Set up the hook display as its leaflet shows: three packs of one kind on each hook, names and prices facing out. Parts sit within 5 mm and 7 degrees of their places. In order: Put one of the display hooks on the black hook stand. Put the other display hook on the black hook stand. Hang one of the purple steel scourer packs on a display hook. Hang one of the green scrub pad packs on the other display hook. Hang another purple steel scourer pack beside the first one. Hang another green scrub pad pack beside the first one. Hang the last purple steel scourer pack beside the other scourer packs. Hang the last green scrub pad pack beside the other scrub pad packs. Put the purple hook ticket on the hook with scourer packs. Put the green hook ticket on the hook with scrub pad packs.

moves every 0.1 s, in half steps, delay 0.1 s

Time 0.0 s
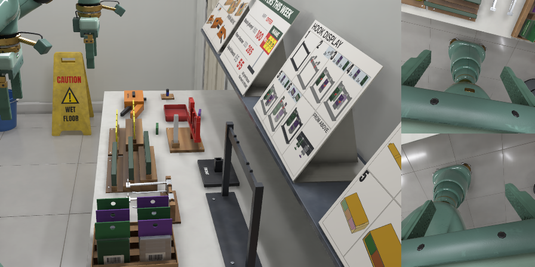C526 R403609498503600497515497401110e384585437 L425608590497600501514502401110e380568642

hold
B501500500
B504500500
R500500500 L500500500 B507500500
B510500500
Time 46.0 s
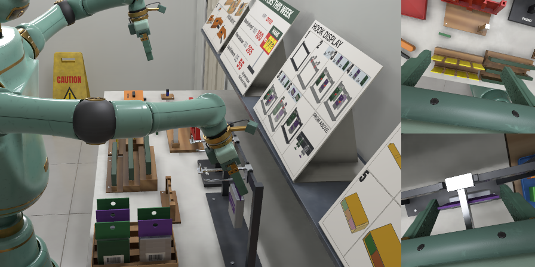C526 R533665519545589503514497401093e453602472 L458628674523597505514501401110e382598695

hold
R497498499
hold
hold
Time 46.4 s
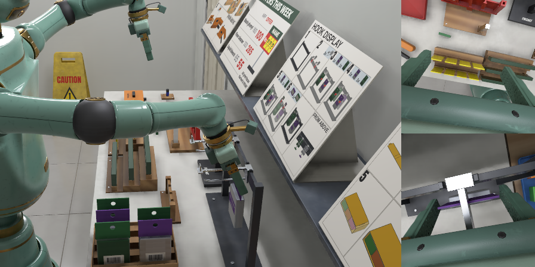C526 R533664519545589503514497401093e453602472 L458628674523597505514501401110e382598695

hold
hold
R496492500
R489482500
R482468498
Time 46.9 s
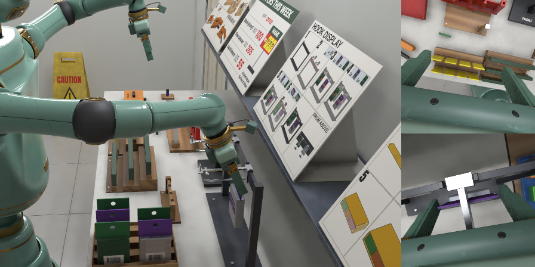C526 R532663519545589503514497401093e453601471 L458628674523597505514501401110e382598695

R475458497
R471452496
R470450499
R469452497498504501500
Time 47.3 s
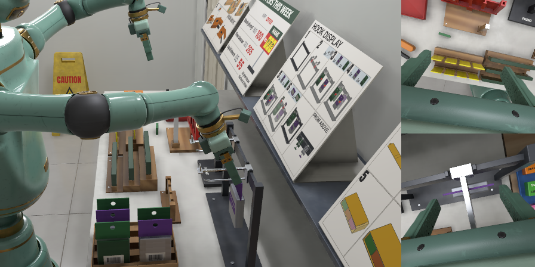C526 R527654519545589503514497401093e450595467 L458628674523597505514501401110e382598695

R464458496499508503500
R458472497501516502500
R452486497500524500500
R448496498500530500500
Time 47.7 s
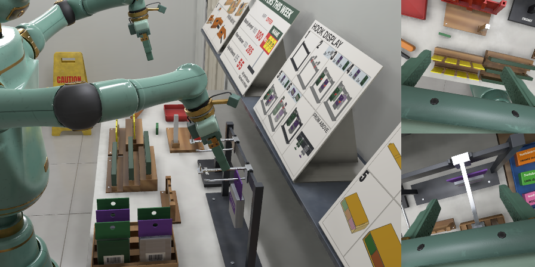C526 R519647518545589499505497400093e447590463 L458628674523597505514501401110e382598695

R446500499500534500500
R445502502500534500500
R442502500499534503500
R442502500499536503500
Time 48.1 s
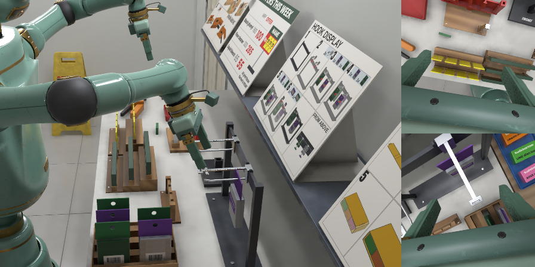C526 R507647518544589488480497402093e445586463 L458628674523597505514501401110e382598695

R441502501501536502500
R439504504500534500500
R441504503500534500500
R441504503501536502500
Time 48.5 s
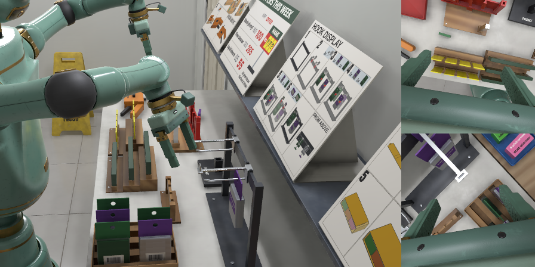C526 R494648518539589477455497411093e445584464 L458628674523597505514501401110e382598695

R441502503499534503500
R441500503499534503500
R441502503500534500500
R441506503500534500500
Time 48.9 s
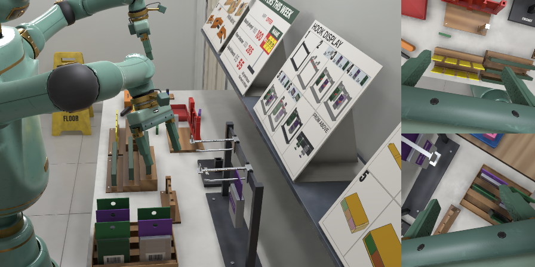C526 R481648519531589468433497426093e446582467 L458628674523597505514501401110e382598695

R445514502501534502500
R447524501501534502500
R448532503501532502500
R449540502498530501500
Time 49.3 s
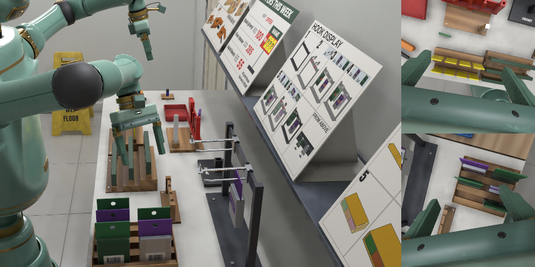C526 R469652520522590461416497446093e448584470 L458628674523597505514501401110e382598695

R453544501498530501500
R453546501500532500500
R454548502503530501500
R458548503501528502500
